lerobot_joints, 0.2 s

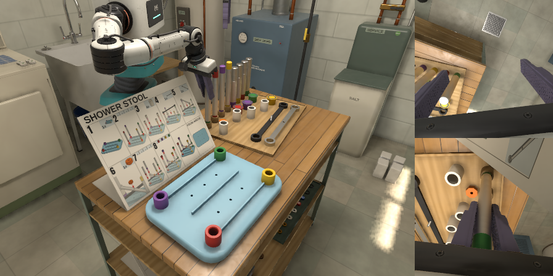R joints 74 68 -78 127 83 -71 1, 400 -202 162, 18 28 -94, -84 54 0, 24. L joints -31 129 42 103 123 -86 36, 420 308 340, 0 0 -100, 0 100 0, 128. Torso joints 391. Base. Camera 552 -1199 618, -13 82 -55, 99 15 0
{"right_j1.pos": 74.0, "right_j2.pos": 68.0, "right_j3.pos": -78.3, "right_j4.pos": 127.3, "right_j5.pos": 82.9, "right_j6.pos": -71.4, "right_j7.pos": 1.5, "right_grip.pos": 19, "left_j1.pos": -30.5, "left_j2.pos": 129.5, "left_j3.pos": 41.9, "left_j4.pos": 103.3, "left_j5.pos": 123.3, "left_j6.pos": -86.4, "left_j7.pos": 36.4, "left_grip.pos": 100, "t1.pos": 391.3, "forward.pos": 0.0, "left.pos": 0.0, "turn_left.pos": 0.0}

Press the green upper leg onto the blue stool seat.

{"right_j1.pos": 74.4, "right_j2.pos": 68.0, "right_j3.pos": -77.9, "right_j4.pos": 127.3, "right_j5.pos": 83.4, "right_j6.pos": -71.9, "right_j7.pos": 1.5, "right_grip.pos": 0, "left_j1.pos": -30.5, "left_j2.pos": 129.5, "left_j3.pos": 41.9, "left_j4.pos": 103.3, "left_j5.pos": 123.3, "left_j6.pos": -86.4, "left_j7.pos": 36.4, "left_grip.pos": 100, "t1.pos": 391.4, "forward.pos": 0.0, "left.pos": 0.0, "turn_left.pos": 0.0}
